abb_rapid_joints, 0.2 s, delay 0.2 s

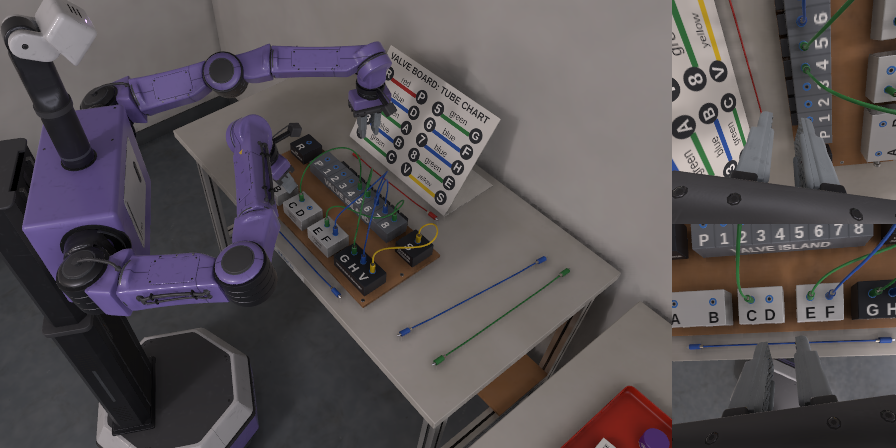R joints 100 22 92 109 53 96 27, 447 52 1047, 32 21 -92, 55 -83 0, 23. L joints 106 4 50 23 93 112 -105, 680 195 1049, 0 4 -100, -99 -13 -1, 23. Torso joints 754. Base. Camera 391 -946 2045, 11 64 -76, 98 -19 -2
T_ROB_R: MoveAbsJ [99.6,21.6,92.4,109.3,53.3,95.7,26.8], vmax, fine, tool0;
T_ROB_R: g_MoveTo 23.5;
T_ROB_L: MoveAbsJ [105.6,3.6,50.1,22.7,92.6,111.8,-105.4], vmax, fine, tool0;
T_ROB_L: g_MoveTo 23.5;
Set_torso [753.8];
Set_base [0.0,0.0,0.0];

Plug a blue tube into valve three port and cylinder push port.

T_ROB_R: MoveAbsJ [99.4,21.9,92.4,109.3,53.4,95.5,26.6], vmax, fine, tool0;
T_ROB_L: MoveAbsJ [104.4,1.8,49.6,18.9,92.3,113.4,-107.5], vmax, fine, tool0;
Set_base [82.0,-4.3,-6.1];
